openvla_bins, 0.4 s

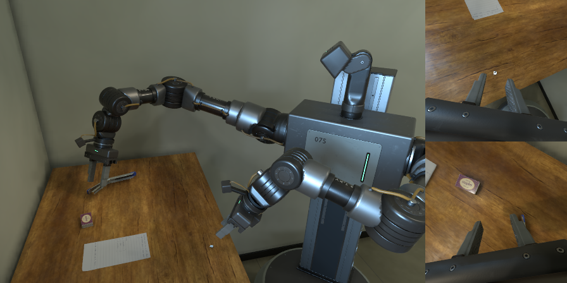R -400 136 1136, -19 98 9, -86 -21 46, 50. L 30 240 906, -55 64 54, 33 -43 84, 36. Camera 698, 0 -90 -44

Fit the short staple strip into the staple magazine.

104 130 159 124 132 133 117 118 145 143 121 124 110 84
